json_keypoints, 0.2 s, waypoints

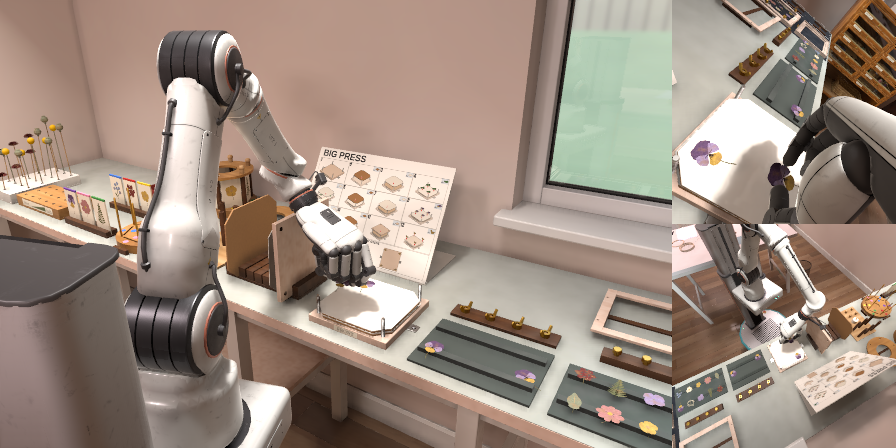R 531 -100 80, -2 -2 -100, -33 -94 3, 16, tips 24 39 155, 25 91 156, 9 62 99, -14 58 87, -31 56 79. Base. Camera -453 -385 664, 88 27 -39, 28 -96 -2
{"arm": {"points": [533.1, -97.2, 200.3, 536.9, -83.2, 79.8, 525.2, -116.8, 80.8], "thumb": [24.2, 39.1, 154.8], "index": [24.5, 90.5, 156.4], "middle": [8.8, 61.5, 98.9], "ring": [-14.0, 57.9, 87.3], "little": [-30.7, 56.5, 79.0]}, "base": [0.0, 0.0, 0.000]}

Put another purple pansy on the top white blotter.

{"arm": {"points": [532.4, -96.0, 179.5, 536.3, -84.1, 59.1, 526.0, -114.6, 60.1], "thumb": [24.3, 41.4, 154.2], "index": [24.6, 88.2, 155.6], "middle": [8.7, 61.6, 99.3], "ring": [-14.2, 58.3, 87.8], "little": [-30.3, 56.5, 79.0]}, "base": [0.0, 0.2, 0.000]}
